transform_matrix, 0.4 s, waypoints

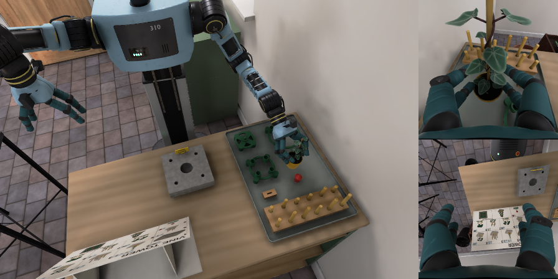R 443 -249 446, 0 0 -100, 0 100 0, 112, tips 19 -66 131, 19 66 131, -19 66 131, -19 -66 131. L 503 458 130, 82 26 -50, 30 -95 0, 44, tips 18 30 131, 19 -31 131, -19 -33 131, -19 33 131. Base. Camera 960 114 951, -59 4 -81, 16 99 -6
right matrix: -1.000 0.000 -0.003 0.443 0.000 1.000 -0.002 -0.249 0.003 -0.002 -1.000 0.446; gripper: 0.112; thumb: 0.019 -0.066 0.131; index: 0.019 0.066 0.131; middle: -0.019 0.066 0.131; ring: -0.019 -0.066 0.131
left matrix: 0.480 0.301 0.824 0.503 0.150 -0.954 0.260 0.458 0.864 -0.001 -0.503 0.130; gripper: 0.044; thumb: 0.018 0.030 0.131; index: 0.019 -0.031 0.131; middle: -0.019 -0.033 0.131; ring: -0.019 0.033 0.131
base: 0.000 0.000 0.000

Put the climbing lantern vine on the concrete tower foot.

right matrix: -1.000 0.000 -0.003 0.443 0.000 1.000 -0.001 -0.250 0.003 -0.001 -1.000 0.446
left matrix: 0.479 0.299 0.826 0.484 0.150 -0.954 0.259 0.347 0.865 0.000 -0.501 0.134; gripper: 0.045; middle: -0.019 -0.015 0.127; ring: -0.019 0.014 0.127
